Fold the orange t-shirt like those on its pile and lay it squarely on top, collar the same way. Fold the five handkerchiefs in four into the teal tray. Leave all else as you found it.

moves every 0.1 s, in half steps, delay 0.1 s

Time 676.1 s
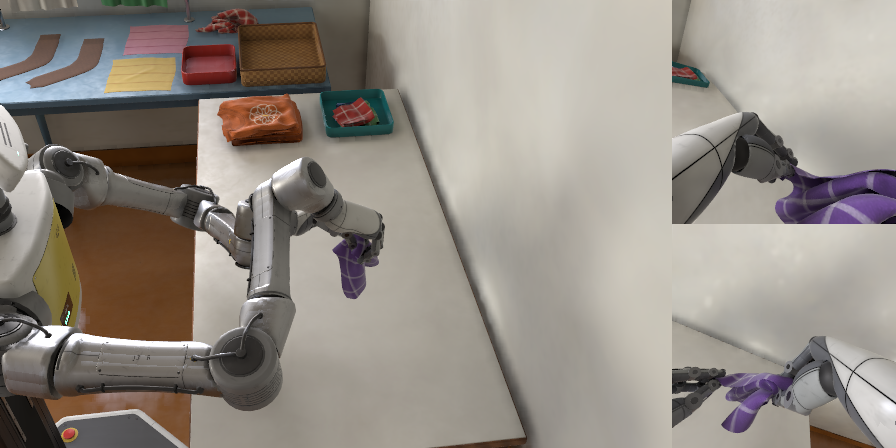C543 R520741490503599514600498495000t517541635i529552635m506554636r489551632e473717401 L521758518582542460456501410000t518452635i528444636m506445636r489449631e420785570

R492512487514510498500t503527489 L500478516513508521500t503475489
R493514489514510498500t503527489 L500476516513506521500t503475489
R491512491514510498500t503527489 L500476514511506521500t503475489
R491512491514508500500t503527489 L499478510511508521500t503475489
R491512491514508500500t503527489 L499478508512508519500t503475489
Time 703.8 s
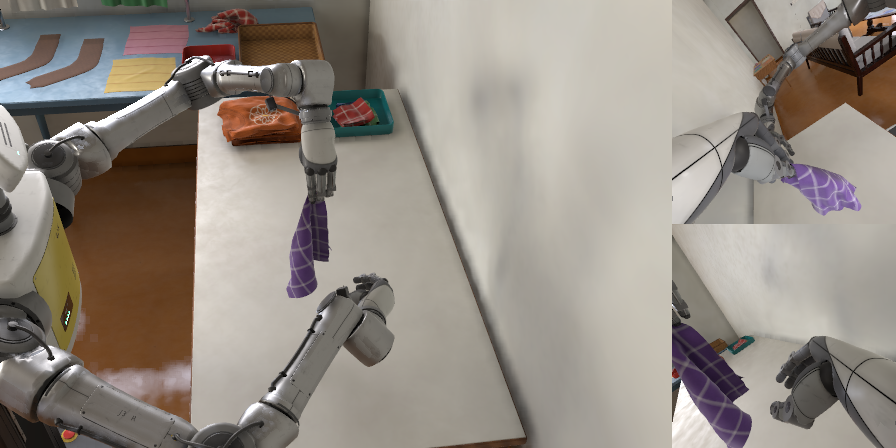C543 R517769490448554566579500562028t515529634i525573636m506573636r489573631e465738374 L497729519502600497484503599000t518454635i521442637m506447635r489449631e428709593

R501502508502488502500 L494498499504522501500t503474489
R499500506502490500500 L496498499502516502500t503474489
L496498499t503474489
R498498500 L496498499502502500500t503474489
Lt503474489
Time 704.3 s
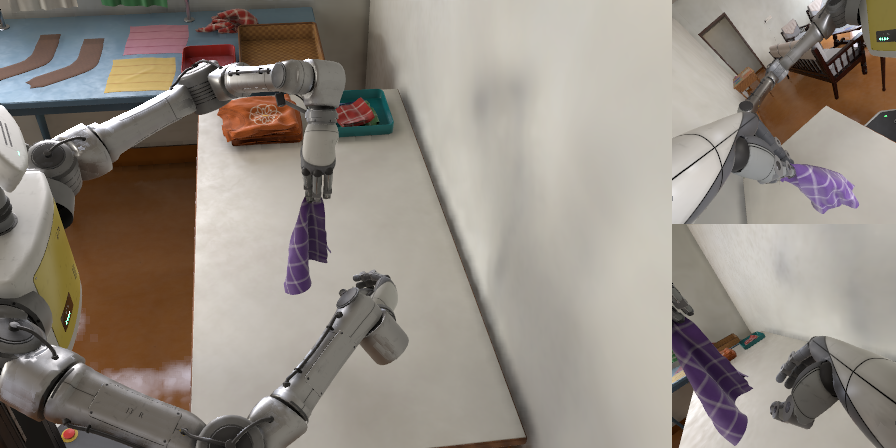C543 R517770491442553562572499569028t515529634i525573636m506573636r489573631e466742380 L496729519500600499501501600000t518454635i522442637m506447635r489449631e431709589

L498498498500500500500t503474489
Lt503474489
Lt503474489
Lt503474489
Lt503474489
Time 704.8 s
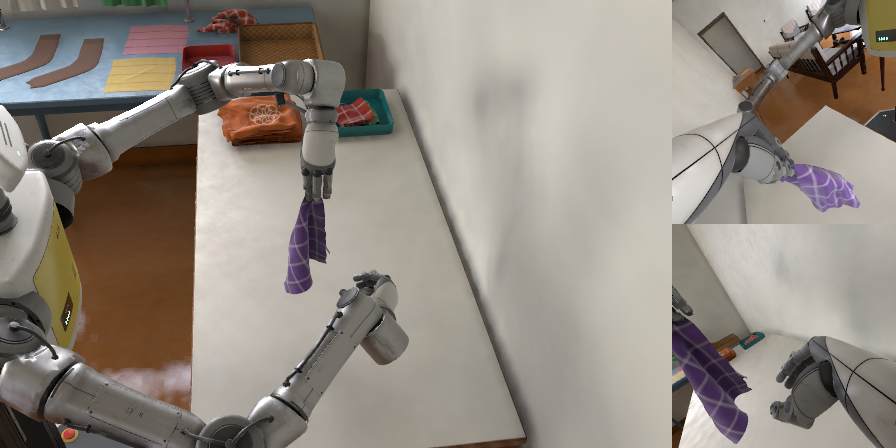C543 R518770491442553562572499569028t515529634i525573636m506573636r489573631e466742380 L496729519500600500501500600000t518454635i522442637m506447635r489449631e431709589

Lt503474489
Lt503474489
Lt503474489
R498498500t500501500i500499500m500499500r500499500 Lt503474489
R499502508502498502500 Lt503474489
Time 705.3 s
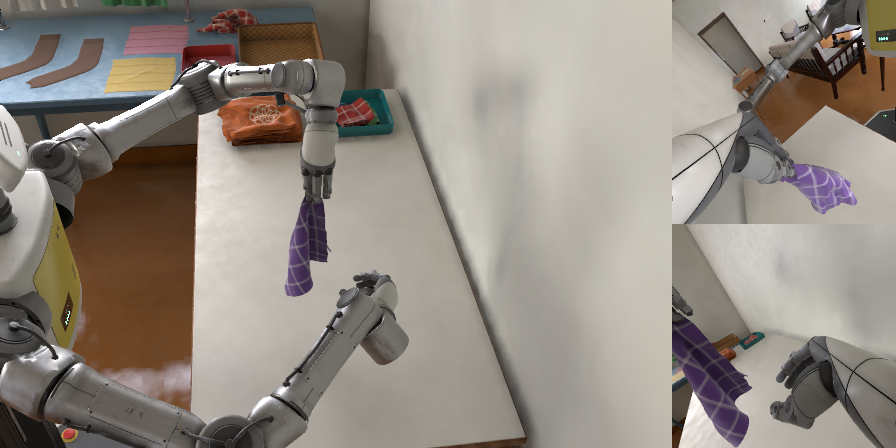C543 R518770491442553562572499569028t515529634i525573636m506573636r489573631e466742380 L496729519500600500501500600000t518454635i522442637m506447635r489449631e431709589

R498504516502496504500 Lt503474489
R497508527505492507500 Lt503474489
R496510533507490509500 Lt503474489
R494512537507490509500 Lt503474489
R494512535507490507500 Lt503474489
